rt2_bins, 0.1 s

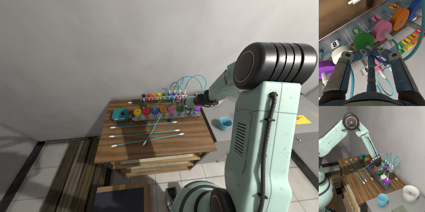R 553 -17 934, 49 40 -78, 60 49 63, 4, tips 0 -11 145, 9 3 144, -9 3 144. Base. Head -6 50. Camera 46 202 1552, 64 -7 -77, -11 -99 0

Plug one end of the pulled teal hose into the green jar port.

0 128 128 128 128 128 128 255 128 128 128 128 128 128 128 128 128 128 128 128 128 128
